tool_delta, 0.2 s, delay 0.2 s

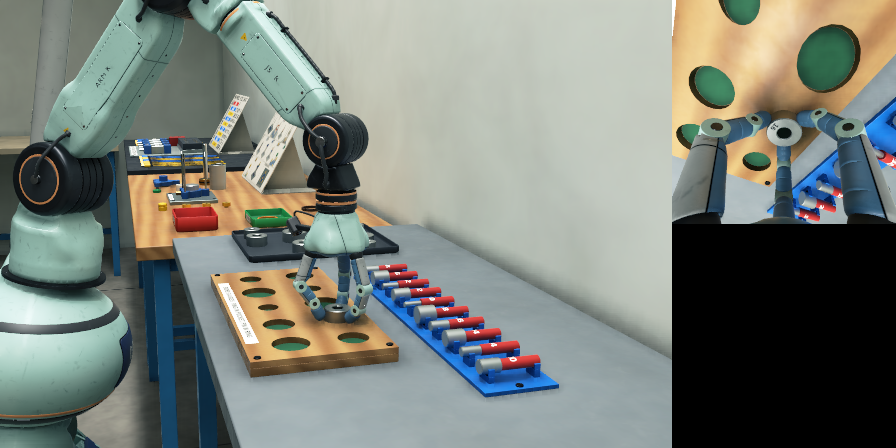R 1 358 1089, 1 100 -1, 96 0 28, 35, tips 0 -25 146, 22 12 145, -23 13 146. Base. Camera 380, 0 20 98, 100 0 0

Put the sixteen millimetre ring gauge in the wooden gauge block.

R506501484500500500518t500492500i507504500m493504500
